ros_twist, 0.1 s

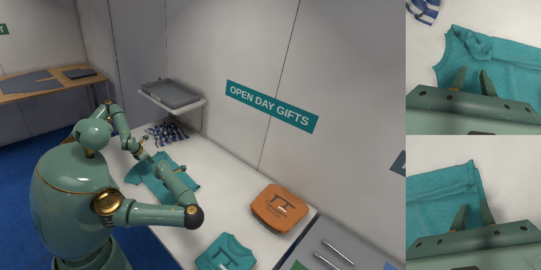R 494 -181 55, 44 -1 -90, -2 -100 0, 30. L 489 103 68, 57 0 -82, -3 -100 -1, 31. Base. Camera -7 -887 997, 56 61 -56, 76 -65 5

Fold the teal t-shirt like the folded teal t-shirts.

right_twist: {linear: {x: -0.072, y: 0.003, z: 0.049}, angular: {x: 0.00, y: 0.36, z: 0.00}}
right_gripper: {position: 0.035}
left_twist: {linear: {x: -0.127, y: -0.005, z: 0.061}, angular: {x: 0.07, y: 0.60, z: -0.10}}
left_gripper: {position: 0.034}
cmd_vel: {linear: {x: 0.000, y: 0.000}, angular: {z: 0.00}}
